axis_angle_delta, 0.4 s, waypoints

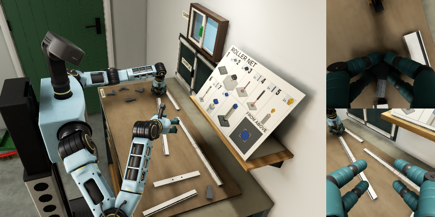R 452 -140 275, 67 59 -45, 68 -73 5, 37, tips 19 -27 131, 19 27 131, -19 27 131, -19 -27 131. L 626 450 34, 11 32 -94, 94 -35 -1, 0, tips 19 10 128, 19 -6 127, -19 -19 130, -19 18 130. Base. Camera 116 -870 937, 31 74 -60, 94 -35 6

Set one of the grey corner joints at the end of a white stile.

right position: 0.0 0.0 0.0; rotation: 0.35 -0.93 0.15 0.1; gripper: 3.8; thumb: 0.0 0.0 0.0; index: 0.0 0.0 0.0; middle: 0.0 0.0 0.0; ring: 0.0 0.0 0.0
left position: -0.1 -0.6 -0.3; rotation: 0.02 -0.05 -1.00 2.3; gripper: 0.0; thumb: 0.0 0.0 0.0; index: 0.0 0.0 0.0; middle: 0.0 1.2 -0.4; ring: 0.0 -1.2 -0.4
base: 0.0 0.0 0.0
